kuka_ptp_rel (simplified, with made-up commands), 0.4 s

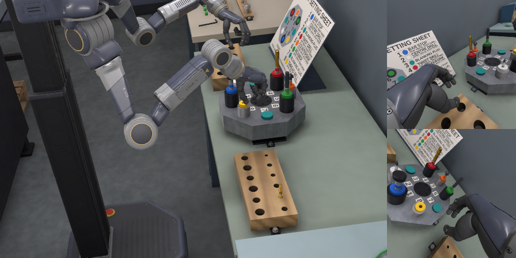R joints 42 31 -54 101 30 -78 -3, 521 -146 976, 5 2 -100, 90 43 5, 24, tips 15 27 124, 24 66 125, 6 67 125, -10 40 66, -21 39 60. L joints 48 34 -25 70 66 -83 -39, 541 289 952, -1 -48 -88, -90 39 -21, 30, tips 15 -25 124, 24 -69 125, 6 -69 125, -10 -40 66, -22 -39 60. Torso joints 664. Base. Camera 302 -1462 1820, 2 81 -58, 99 -8 -9

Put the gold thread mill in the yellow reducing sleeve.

R: PTP_REL {A1 11.08, A2 -0.05, A3 3.54, A4 -6.29, A5 9.14, A6 1.65, A7 -16.82}
R: GRIP(24.2)
